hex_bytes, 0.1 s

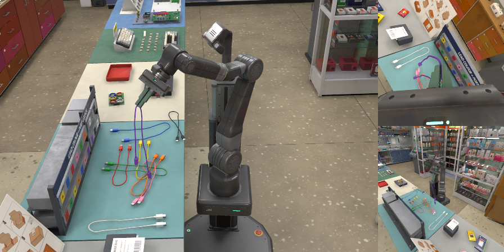R -211 778 1363, -63 69 -36, -77 -47 43, 3. Base. Camera 1228, -2 54 84, 100 3 0

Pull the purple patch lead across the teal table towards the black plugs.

800800800800800800FEF800800800
